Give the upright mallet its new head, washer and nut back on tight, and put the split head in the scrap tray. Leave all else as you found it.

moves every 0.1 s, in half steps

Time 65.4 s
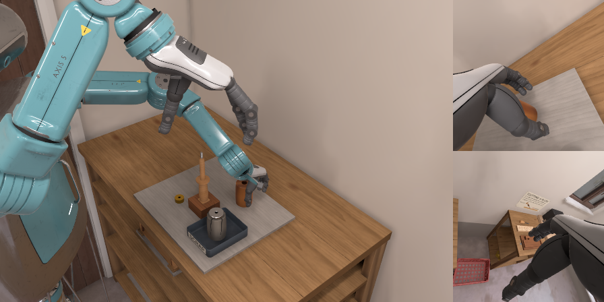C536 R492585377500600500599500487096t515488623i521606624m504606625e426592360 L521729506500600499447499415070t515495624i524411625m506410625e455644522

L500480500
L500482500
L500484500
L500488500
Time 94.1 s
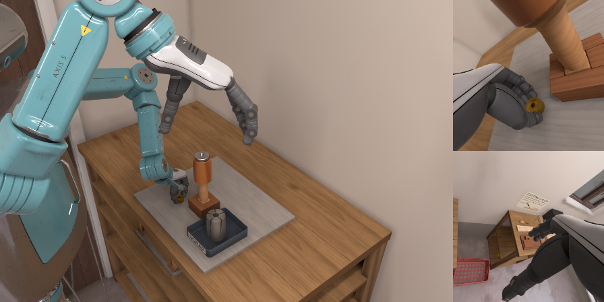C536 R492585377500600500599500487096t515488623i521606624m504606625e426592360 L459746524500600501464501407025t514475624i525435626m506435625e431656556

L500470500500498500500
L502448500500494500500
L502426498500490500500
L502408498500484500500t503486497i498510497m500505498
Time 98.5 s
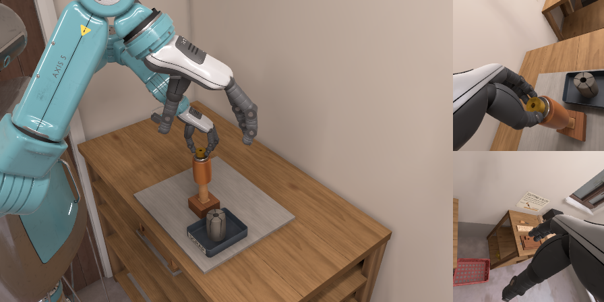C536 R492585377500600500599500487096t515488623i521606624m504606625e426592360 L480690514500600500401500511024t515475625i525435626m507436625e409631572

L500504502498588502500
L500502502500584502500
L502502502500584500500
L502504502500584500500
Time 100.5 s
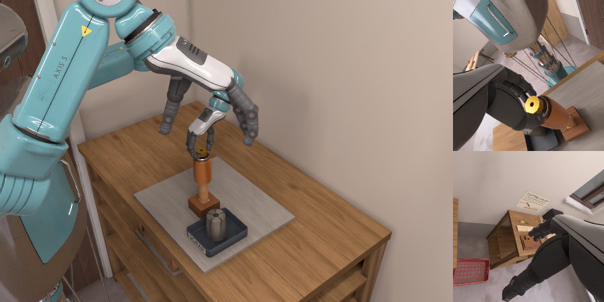C536 R492585377500600500599500487096t515488623i521606624m504606625e426592360 L480691514500600500566500575035t515480625i525429626m506430625e438630553

L498498502500388500500t500502499i499495499e422502569
L500500500500386500500
L500498498500388500500m501500500
L500498500498394500500
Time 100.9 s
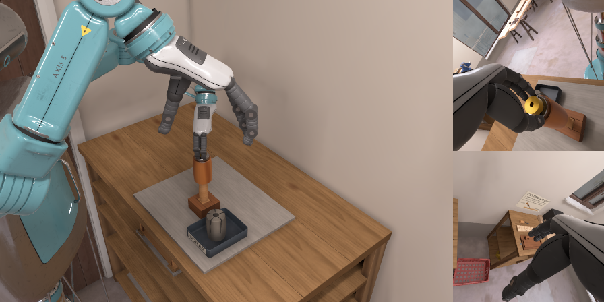C536 R492585377500600500599500487096t515488623i521606624m504606625e426592359 L480691514499600501491499600039t515480624i524426625m506426625e421631567

L500500500498398498500
L498500500500406498500
L498498498500412500500
L500500498498416500500
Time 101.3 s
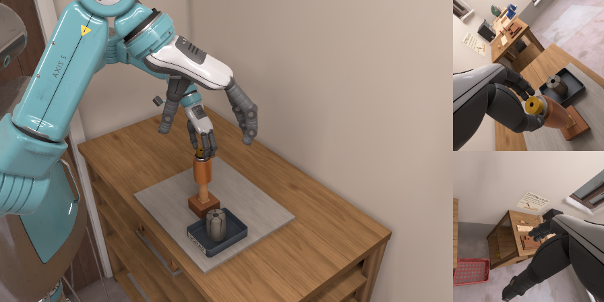C536 R492585377500600500599500487096t515488623i521606624m504606625e426592359 L480691514499600501431499572039t515480624i524426625m507427625e408633573

L500500498498416500500
L500500500500416500500
L502500500500412500500
L504498500500406498500
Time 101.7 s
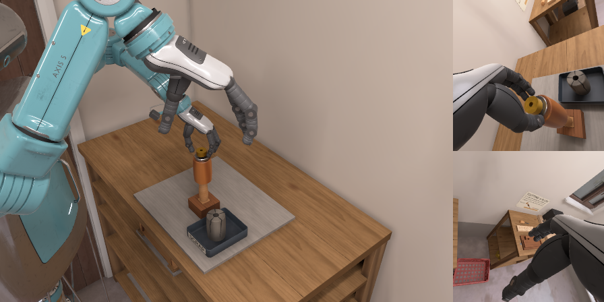C536 R492585377500600500599500487096t515488623i521606624m504606625e426592359 L480691514499600500402499518039t515480624i524426625m507427625e407634573

L504498500500402498500e563484476
L502500500500394500500
L502500502500388500500e600476445
L502500500502386500500e604474432
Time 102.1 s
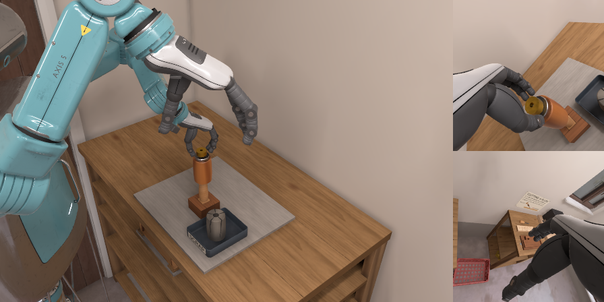C536 R492585377500600500599500487096t515488623i521606624m504606625e426592359 L480691514500600499417499444039t515480624i524426625m507427625e422630566

L502498500502386500500e597478425
L500500500502386500500
Re500500502 L498502500502386502500t500497500i500503500m500503500e568484428
L498502500500386502500t500496500i500504500m500505500e554464430
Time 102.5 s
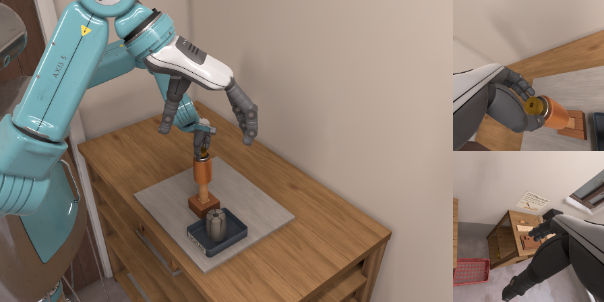C536 R492585377500600500599500487096t515488623i521606624m504606625e426592359 L480691514500600500475500403038t515480624i524427625m507427625e440627551

L500498500500396500500i500504500e540456437
L500498500502436500500t500497500i500504500m500505500
L500498500t500497500i500504500m500505500
Lt500497500i500504500m500505500
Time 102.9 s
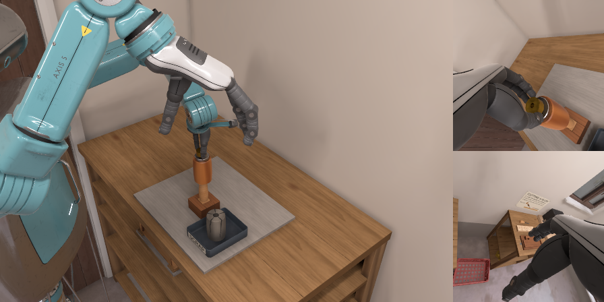C536 R492585377500600500599500487096t515488623i521606624m504606625e426592360 L480691514500600500524500403028t515476624i524432625m507433626e445621543

Lt500497500i500504500m500501500
L500502500500510500500t500501500i500504500
L502502500498550500500t500499500i500501500m500502499
L500500500498590500500t500493499i499502499m499506498
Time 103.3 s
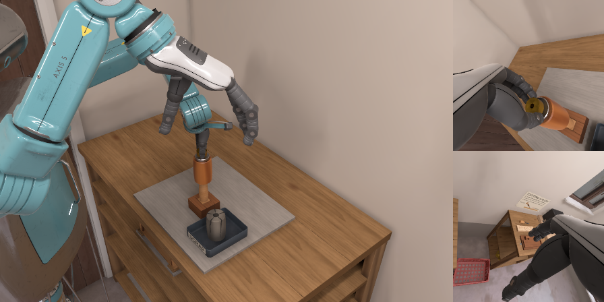C536 R492585377500600500599500487096t515488623i521606624m504606625e426592360 L480691514500600500500500400028t516477624i524435626m507434625e444621544

L498500500500610500500t501486497i499504498m499508497e454488554
L500500500500614500500t500483496i499506498m499509497
L500500498500614500500
L500500498498612500500i499507498
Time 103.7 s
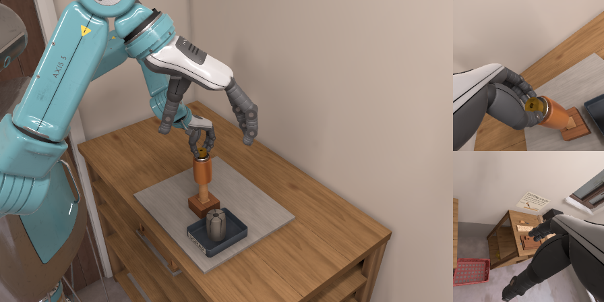C536 R492585377500600500599500487096t515488623i521606624m504606625e426592360 L480691514500600500426500432025t516474624i523435625m506435625e432621557

L498500500498612500500e399546579
L498500502500612500500t499485496
L500500502500604500500
L500500500500598500500
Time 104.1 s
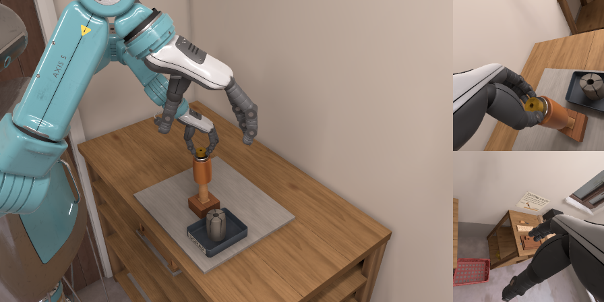C536 R492585377500600500599500487096t515488623i521606624m504606625e426592360 L480691514499600501400499504025t516474624i523435625m506435625e412630571

L500500502498592500500
L500500502498586500500
L502500502498584500500
L502500502500584500500
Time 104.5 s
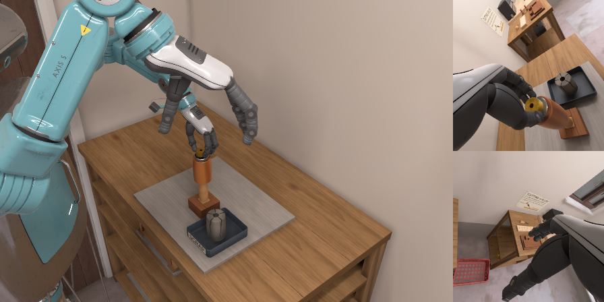C536 R492585377500600500599500487096t515488623i521606624m504606625e426592360 L480691514499600500422500562024t516474624i523435625m506435625e405633573

L502500502500584500500
L500500500500588500500t498485496i500506499
L500500500500596500500
L500500498500602500500
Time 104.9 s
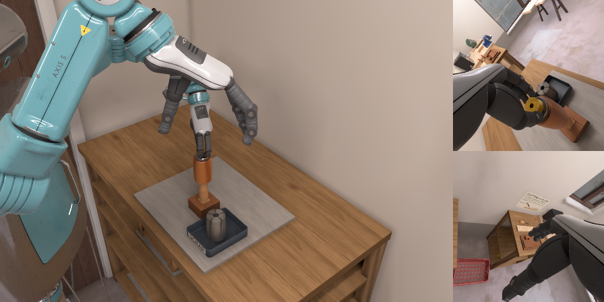C536 R492585377500600500599500487096t515488623i521606624m504606625e426592360 L480691514499600500476500597024t516474624i524435625m506435625e413631570

L500500498500608500500
L500500498500612500500
L500500500500614500500
L500500500500614500500e582494431
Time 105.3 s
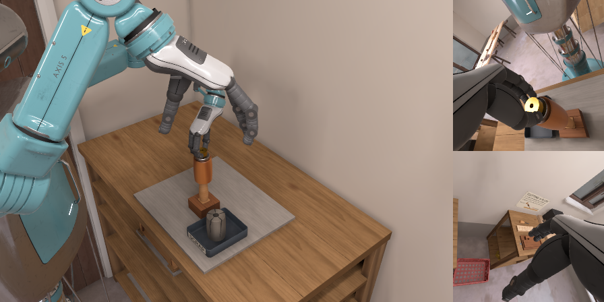C536 R492585377500600500599500487096t515488623i521606624m504606625e426592360 L480691514500600500554500584024t515474624i524435625m506435626e431630560

L500500500500614500500
L500500500502606500500t499490498i499504499m500506498e556486436
L500500500502570500500t500497500i500501500m500502500
L502500500502532500500t500501500i500499500m500499500
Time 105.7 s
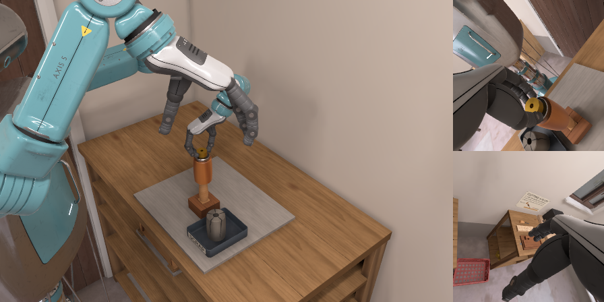C536 R492585377500600500599500487096t515488623i521606624m504606625e426592360 L480691514499600499593501537026t515475625i524435625m506434626e443628547

L500500502502506498500t500501500i500499500m500499500
L500500502502484498500t499502500i500498500m500498500
L500500502502442500500t499502500i500497500m500497500
L500502500500406500500t500505500i500494500m500493500e452498554
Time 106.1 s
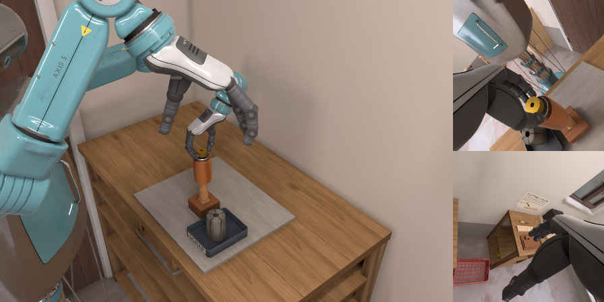C536 R492585377500600500599500487096t515488623i521606624m504606625e426592360 L480691514500600500580500560031t515477625i524432625m506431626e441629550

L500500502500390500500t500503500i500494500m500494499
L500500502500388500500
L500500500500386500500
L500500500500386498500
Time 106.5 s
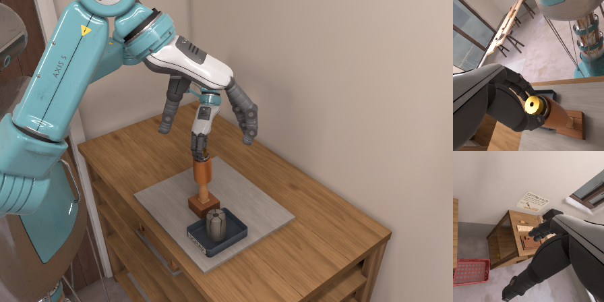C536 R492585377500600500599500487096t515488623i521606624m504606625e426592359 L480691514499600501510499599039t515480625i524427625m506426625e426630563

Re498500500 L498498500498392498500e412506549
L498500500498396498500
L498500498500406500500
L500500498500414500500
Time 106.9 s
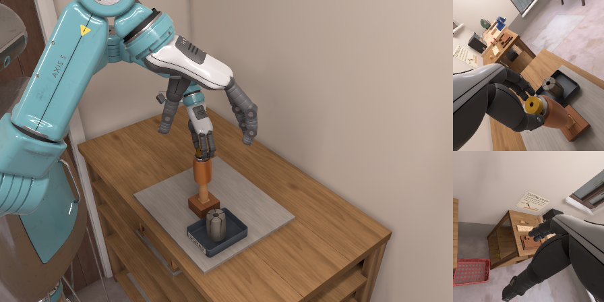C536 R492585377500600500599500487096t515488623i521606624m504606625e426592360 L480691514500600501442499581039t515480625i524426625m506426625e410632572

L500500498498418500500
L500498500498418500500
L500498500500418500500
L502500500500416500500
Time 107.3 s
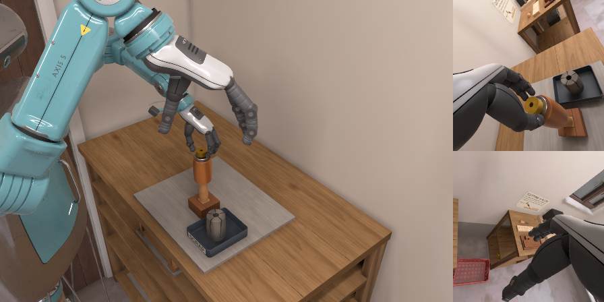C536 R492585377500600500599500487096t515488623i521606624m504606625e426592360 L480691514499600500406499535039t515480625i524426625m506426625e406633573

L502500500500410498500
L502500500500402498500
L502498500500394498500
L502500500500390500500
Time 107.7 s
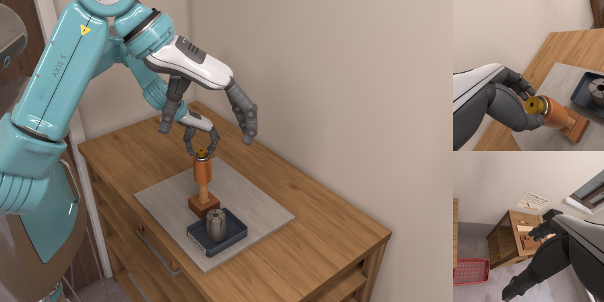C536 R492585377500600500599500487096t515488623i521606624m504606625e426592360 L480691514500600499407500464039t515480625i524426625m506426625e417630569

L502500500500386500500
L502500500502386500500e599484425
L500500500502386502500
L500500500500386502500t500495500i500503500m500502500e572482428
